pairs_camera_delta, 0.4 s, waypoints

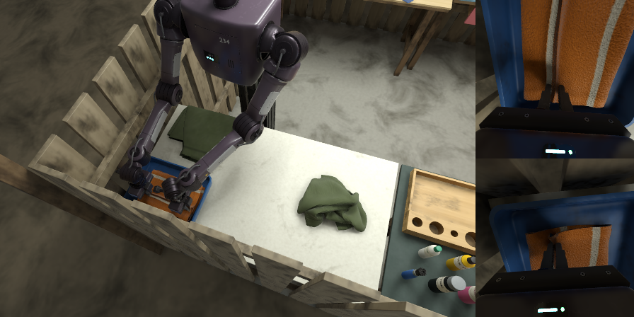R -397 149 1296, 4 44 90, 36 -84 40, 4. L -220 203 1252, 9 44 89, 36 -85 39, 14. Base. Camera 1211, -9 -45 -89

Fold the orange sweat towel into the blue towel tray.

R: position x=+0 y=+1 z=+3 rotation rx=+0.2 ry=-0.1 rz=+0.1 grip=+15 | L: position x=+0 y=+1 z=+1 rotation rx=+0.0 ry=+0.2 rz=-0.1 grip=+5 | base forward=+0 left=+0 turn_left=+0.0
